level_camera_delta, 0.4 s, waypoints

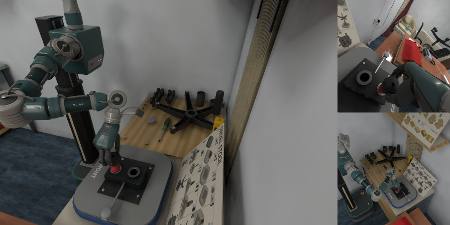R -201 549 485, 0 100 0, -29 0 -96, 45, tips 15 16 124, 23 76 125, 7 76 125, -10 43 56, -22 42 51. Base. Camera 1429, 1 57 82, 100 -2 0

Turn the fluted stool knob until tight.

R501501502500492500503t500499500i500502500m500502500r500500500l500500500 B500500500
